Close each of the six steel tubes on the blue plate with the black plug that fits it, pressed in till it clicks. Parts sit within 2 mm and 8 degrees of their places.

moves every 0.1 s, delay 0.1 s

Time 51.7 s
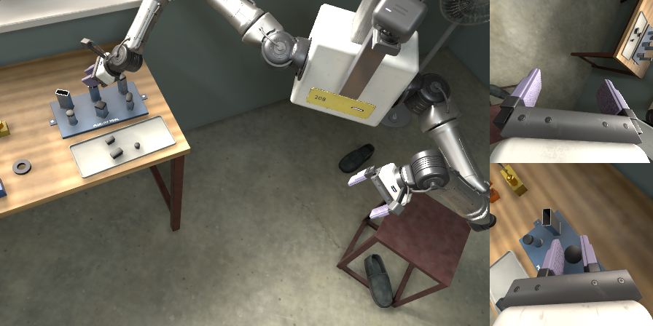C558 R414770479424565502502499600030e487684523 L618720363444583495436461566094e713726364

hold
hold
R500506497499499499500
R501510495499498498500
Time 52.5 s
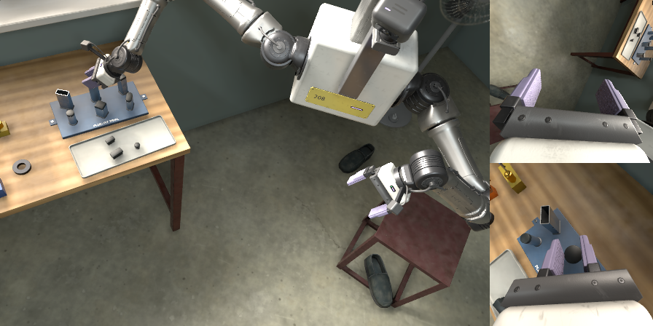C558 R414771479425566500500500600030e487684523 L618720363444583495436460566094e713726364

R501511495499500499500
R501506498499500500500e499506501
R500502499499501500500e501504503
R500499499
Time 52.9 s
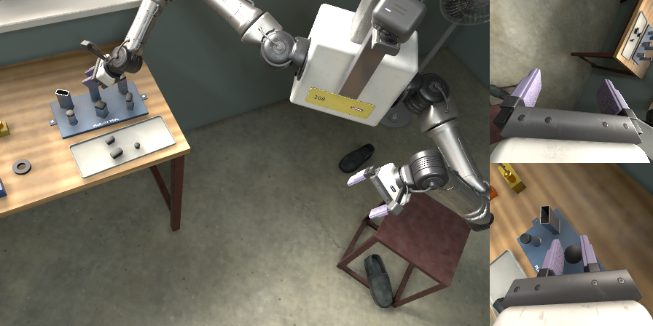C558 R414771479425566501501500600030e487684523 L618720363444583495436461566094e713726364

R500499499500500501500
hold
hold
hold
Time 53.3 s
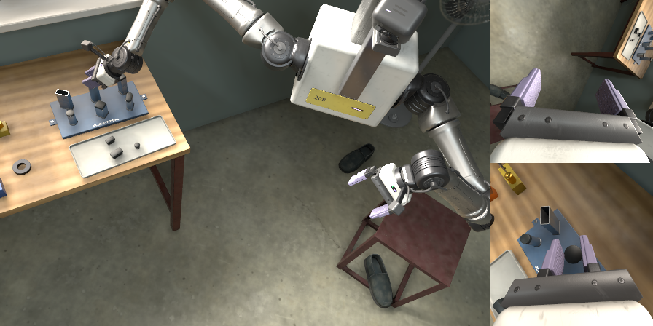C558 R414771479424565501501500600030e487684524 L618720363444583495436461566094e713726364

R500499499500500500512
hold
R500500500
R500500500499500500500
hold
